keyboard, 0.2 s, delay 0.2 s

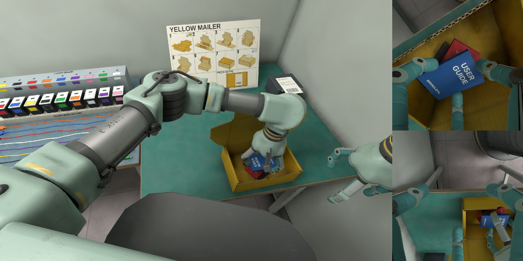R 362 445 182, 0 100 4, -93 -1 36, 89, tips 0 -53 146, 46 26 147, -46 26 147. L 207 552 305, 0 100 0, -98 0 -20, 62, tips 0 38 146, 34 -20 146, -35 -21 146. Base. Head 11 52. Camera 1420, 0 79 62, 100 0 0

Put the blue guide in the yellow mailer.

L> a1 f1 x15 index -1 -1 0
